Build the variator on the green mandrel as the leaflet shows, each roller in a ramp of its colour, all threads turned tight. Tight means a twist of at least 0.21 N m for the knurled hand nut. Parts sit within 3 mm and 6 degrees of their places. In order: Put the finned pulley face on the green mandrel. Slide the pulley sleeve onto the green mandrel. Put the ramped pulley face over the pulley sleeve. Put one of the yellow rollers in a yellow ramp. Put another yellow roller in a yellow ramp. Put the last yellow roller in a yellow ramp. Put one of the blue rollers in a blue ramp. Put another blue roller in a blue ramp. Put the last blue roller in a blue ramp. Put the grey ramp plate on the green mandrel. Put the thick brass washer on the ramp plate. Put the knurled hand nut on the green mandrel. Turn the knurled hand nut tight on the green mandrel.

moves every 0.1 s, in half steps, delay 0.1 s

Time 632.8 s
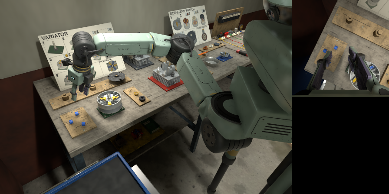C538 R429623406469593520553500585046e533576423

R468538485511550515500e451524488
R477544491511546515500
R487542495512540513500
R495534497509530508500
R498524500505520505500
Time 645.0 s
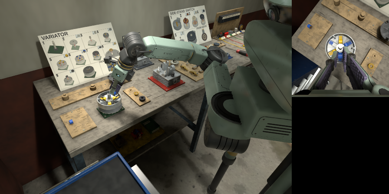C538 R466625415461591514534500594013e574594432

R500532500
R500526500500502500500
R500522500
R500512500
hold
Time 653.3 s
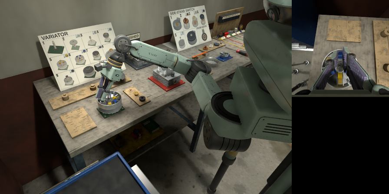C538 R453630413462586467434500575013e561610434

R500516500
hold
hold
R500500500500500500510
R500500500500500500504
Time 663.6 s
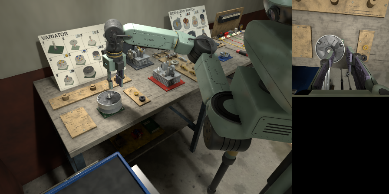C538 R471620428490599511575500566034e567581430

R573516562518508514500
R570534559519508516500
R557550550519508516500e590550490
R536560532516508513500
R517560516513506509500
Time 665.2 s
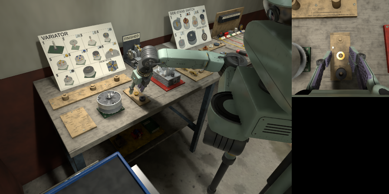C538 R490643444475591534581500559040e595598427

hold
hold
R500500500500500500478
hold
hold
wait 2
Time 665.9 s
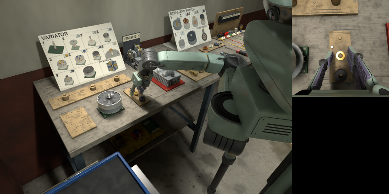C538 R490645444475591534581500559035e595599427

hold
hold
hold
hold
hold
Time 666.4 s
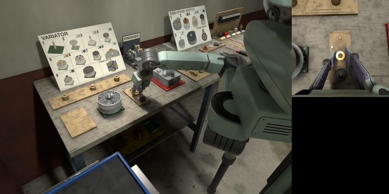C538 R490645444475591534581500559025e595599427

R500500500500500500490
hold
hold
hold
hold
R500482500
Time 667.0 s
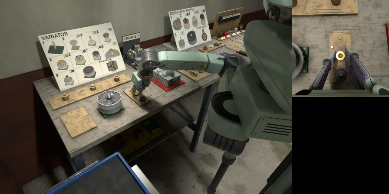C538 R490645444475591534581500559025e595599427

R498460500500498500500
R496436497500494500500
R491424492500488500500
R474422476500482500500
R457430463500480500500
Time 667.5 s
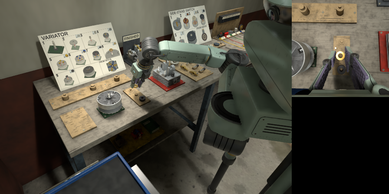C538 R487629442472591532576500565025e593591427

R439452449500480500500
R430478441500482500500
R425494436500482500500
R427502436500484500500
R434506442500486500500
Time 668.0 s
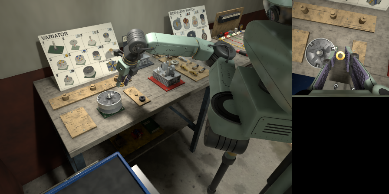C538 R470622427468591527564500577025e575585430

R445506450500488502500
R458502463500492502500
R471500474500494502500
R486500489
hold
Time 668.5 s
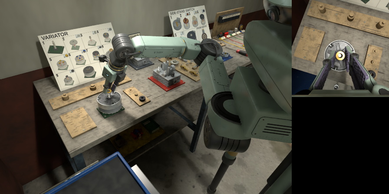C538 R459623418466591525559500581025e565584431

R500500500
hold
R500502500
R502510500
R502518498
R502522498
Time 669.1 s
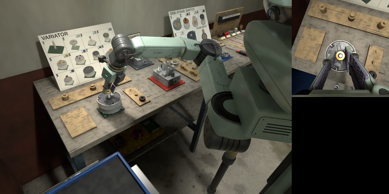C538 R460624418466591525559500581025e565585431

R500520500
R500518500
R500518500
R500512500
hold
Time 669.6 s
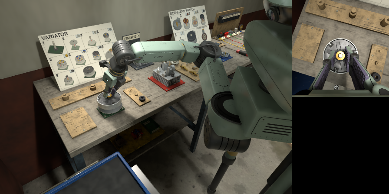C538 R460629418466591525559500581025e565587432

hold
R500500500500500500511
hold
hold
hold
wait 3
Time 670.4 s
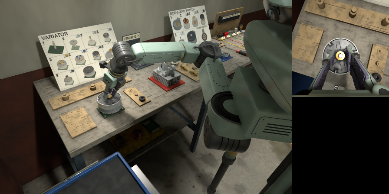C538 R460629418466591525559500581036e565587432

hold
R500496500
R500478500
R504460501500496498500
R521452508500486498500
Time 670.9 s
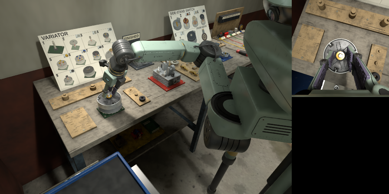C538 R460625418466591524558500582036e565585431

R539458518498476498500
R564476527498468498500
R581494535498466498522
R591502537498466498500
R591504537498466498500
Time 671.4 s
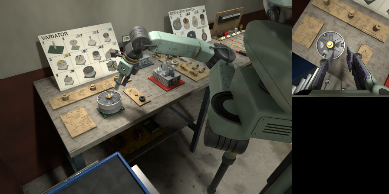C538 R477620425462592514534500594040e585592430

R585508535498466498500
R573518531499466496500
R562532527501466496500
R551544520501468496500
R538552516501470496500
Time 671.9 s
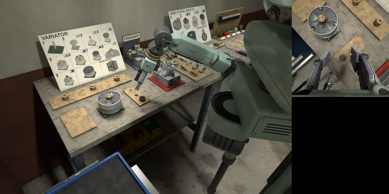C538 R496626432462592501504500600058e602606425

R523554509501474496500
R509548504500482498500
R504534501500488498500
R500518500
R500506500
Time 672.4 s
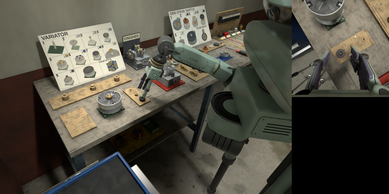C538 R499636434464593496488500599058e604613424

R500500500500500500500
hold
R500500500500498500484
R498504500499494494500
R498506500501490486500
R498510500504484480500
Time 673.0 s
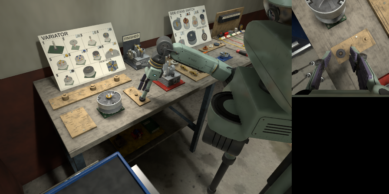C538 R499637434468595494484500599044e602612425

R498512500507478475500
R498514502507478473500
R496512499507478473500e456452516
R498512500509478475500e459442510
R498512500509480477500e466450507
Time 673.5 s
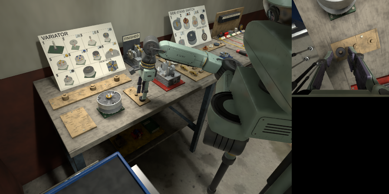C538 R498640434491600497465500594042e591600429

R498516502507486483500
R498520502504492491500
R500522500503496496500
R502522500
R500514500500500500500
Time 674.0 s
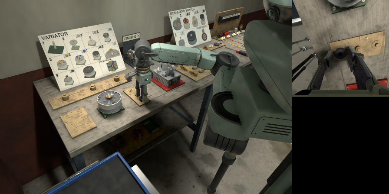C538 R498645434500600500458500591042e587598430

hold
hold
R500500500500500500478
hold
hold
hold
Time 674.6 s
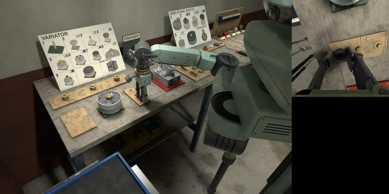C538 R498646434500600500458500591033e587598430

hold
hold
hold
hold
hold
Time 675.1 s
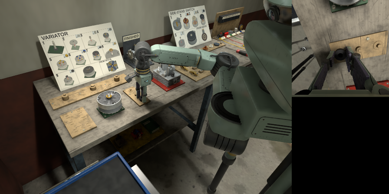C538 R498646434500600500458500591030e587598430

hold
R500480500500496500500
R500454500500490500500e499456494
R496428497500474500500e494434491
R491412496500458500500e485434491
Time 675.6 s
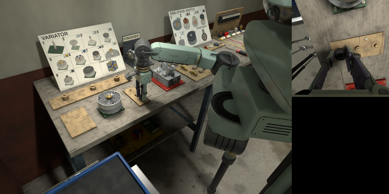C538 R498640434500600500453500588030e587591429

R475416491500448500500e471432490
R458430483500444500500e454444495
R436454473500442500500
R419472465500442500500
R406490463500444500500
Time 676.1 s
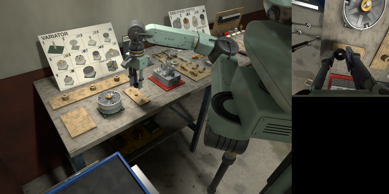C538 R487622429500600500417500555030e572580429

R402502460500448500500
R406506461500450500500
R419506467502456502500
R438504475502468502500
R457502481500478502500
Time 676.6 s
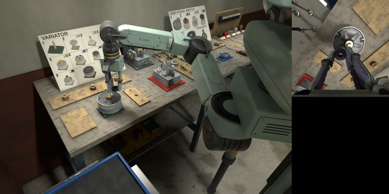C538 R464622420501600500401500514030e549582429

R479500492
R494500499500496502500
R500500500
hold
R500502500
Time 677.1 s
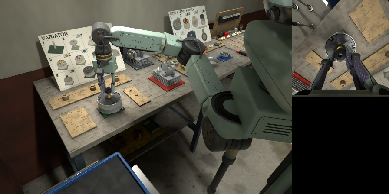C538 R459622418500600500400500507030e547582429

R500508500
R500516500
R500516500
R500512500
R500510500
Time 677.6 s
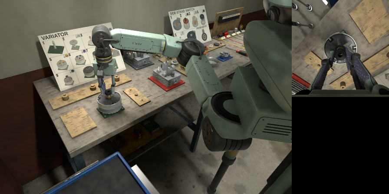C538 R459626418500600500400500507030e547584429

R500512500
hold
hold
R500506500500542500500
R500506500500584500500
R500506500500604500500
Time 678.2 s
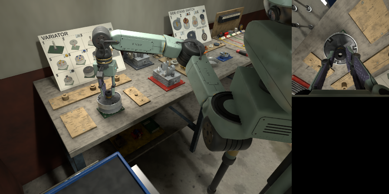C538 R460626418500600500403500526030e548582429

R498506500500608500500
R498506500500608500500
R498506500500606500500
R500506500500604500500
R500506500500606500500
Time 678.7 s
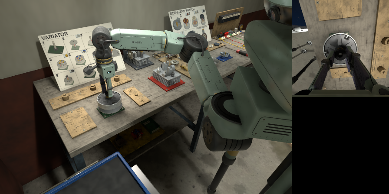C538 R460626418500600500465500594030e549576427

R500506500500608500500e500496498
R498506500500608500500
R498506500500606500500e500506502
R500506500500606500500e499508504
R500506502500606500500
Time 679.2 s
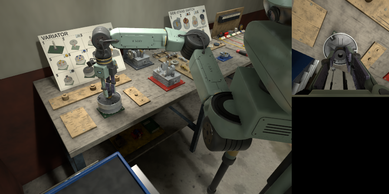C538 R460626418500600500556500583030e549575427

R500506500500606500500e500504502
R500506500500608500500
R500504500500606500500e500500500
R500504500500606500500e499510504
R500504502500608500500
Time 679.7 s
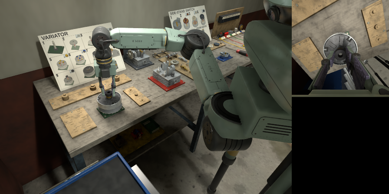C538 R459626418500600500600500503030e549575427

R500504500500608500500e502504502
R500504500500606500500e504506503
R500504500500608500500
R500504500500600500510
R500504500500568500507
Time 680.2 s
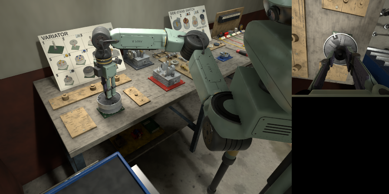C538 R459627418500600500560500420030e549572426

R500504500500530500500
R500500500500510500500
hold
hold
hold
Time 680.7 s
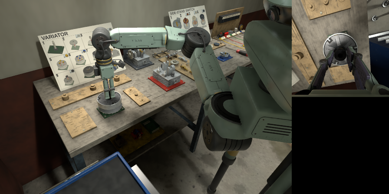C538 R459627418500600500540500408037e549571425

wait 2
R500500500500454500500
R500500500500408500500e497534514
R500500500500386500500
R500502502500388500500
R500500500500386500500
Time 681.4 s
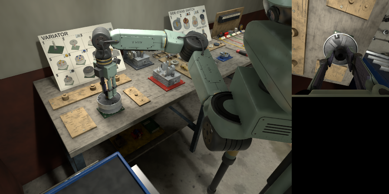C538 R459627418500600500591500458037e548578428

R500500500500384500500
R500500500500386500500
R500500500500386500500
R500502500500388500500
R500500500500386500500e498506502
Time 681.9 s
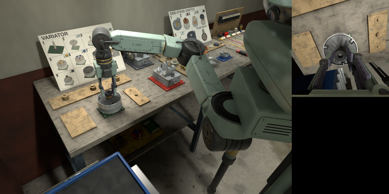C538 R459627418500600500581500558037e547584430

R500500500500386500500e500498500
R500500500500388500500
R500502500500388500500e500500500
R500502500500386500500e500492498
R500498500500388500500
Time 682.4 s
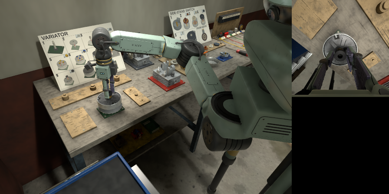C538 R459627418500600500491500600037e547584430

R500500500500388500500e498508502
R500502500500386500500e502494498
R500500500500386500500
R500498500500388500500e502502500
R500500500500386500500e502494498
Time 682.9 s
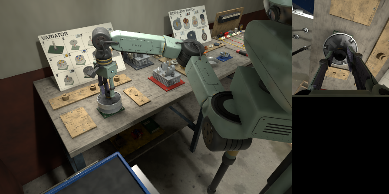C538 R459627418500600500410500544037e547585430

R500500500500384500500
R500500500500388500500
R500502500500384500500e502494498
R500500500500384500500
R500498500500384500500e500502500
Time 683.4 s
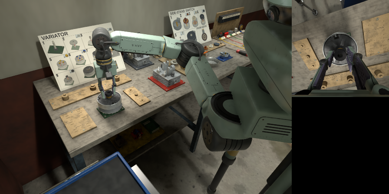C538 R459627418500600500417500444037e547584430

R500500500500388500500
R500500500500386500500
R500500498500394500483
R500502500500426500500
R500500502500468500500
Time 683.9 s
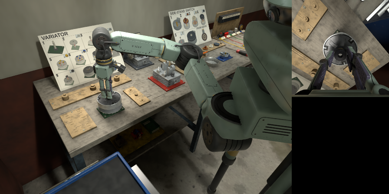C538 R459627418500600500494500400032e546589430

R500500500500492500500
hold
hold
hold
hold
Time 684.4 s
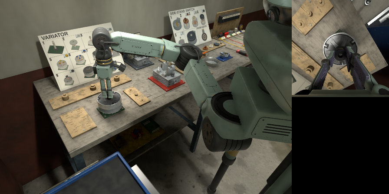C538 R459627418500600500498500400030e546589431

R500498500500546500500e510460492
R500500500500592500500
R500500500500612500500
R500500500500612500500
R500500500500616500500
